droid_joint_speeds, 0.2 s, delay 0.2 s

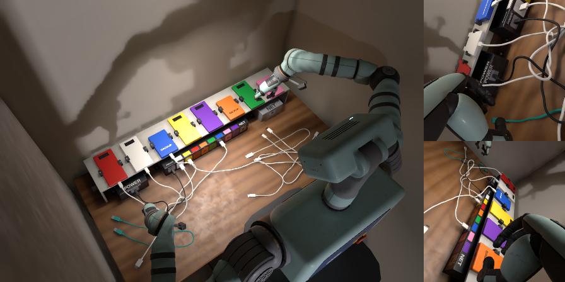R joints 67 71 -63 97 127 -63 -28, 498 -223 1043, 9 -2 -100, 26 97 0, 10, tips 15 24 90, 14 55 91, 5 37 63. L joints -8 51 -5 127 47 -80 36, 371 368 903, 6 28 -96, -97 23 0, 12, tips 14 -22 91, 14 -57 91, 6 -37 62. Torso joints 318. Base. Camera -86 446 2074, 44 -32 -84, -56 -83 2

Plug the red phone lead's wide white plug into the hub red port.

[0.00, 0.00, 0.00, 0.00, 0.00, 0.00, 0.00, 0.88, 0.000, 0.000, 0.000, 0.000, 0.000, 0.000, 0.000, 0.000, 0.000, -0.45, -0.27, 0.37, 0.03, -0.32, -0.26, 0.58, 0.85, 0.000, 0.000, 0.000, 0.000, 0.000, 0.000, 0.000, 0.000, 0.000, 0.000, 0.000, 0.000, 0.00]
